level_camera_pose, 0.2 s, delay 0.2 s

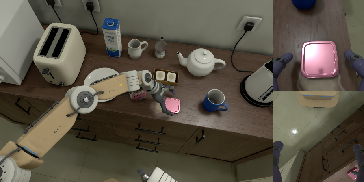R 46 704 12, 0 100 0, -57 0 82, 126, tips 0 -74 146, 0 74 147. L 163 914 403, 63 77 -12, -19 0 -98, 96, tips 0 56 146, 0 -56 147. Camera 952, -1 89 45, 100 1 0
R512676253500600500443500582126t500500500i500500500 L541728351563577488481500402096t500500500i500500500

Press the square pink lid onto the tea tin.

L541735351563577488481500402084t500494500i500505500
